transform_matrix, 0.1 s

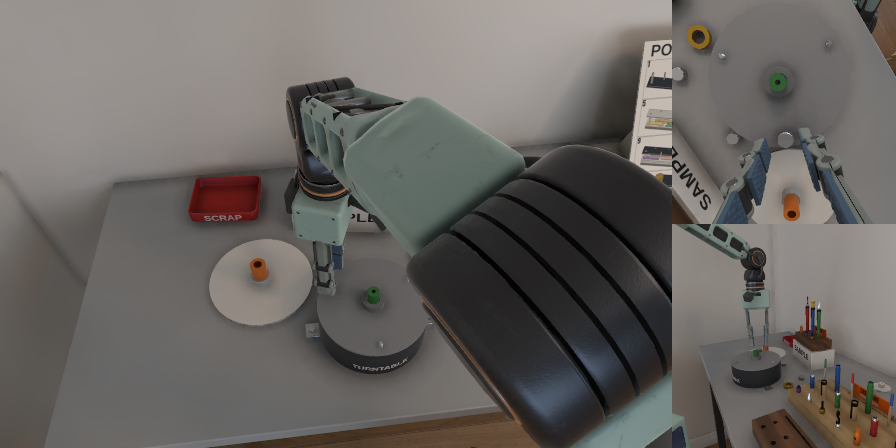R 479 -68 109, 0 0 -100, -47 88 -1, 36. Base. Camera 183 225 695, 45 -47 -76, -73 -68 -2
matrix: -0.883 -0.469 0.004 0.479 -0.469 0.883 -0.004 -0.068 -0.001 -0.006 -1.000 0.109; gripper: 0.036
base: 0.000 0.000 0.000

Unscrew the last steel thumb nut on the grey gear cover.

matrix: -0.883 -0.470 0.004 0.479 -0.470 0.883 -0.005 -0.067 -0.001 -0.006 -1.000 0.095
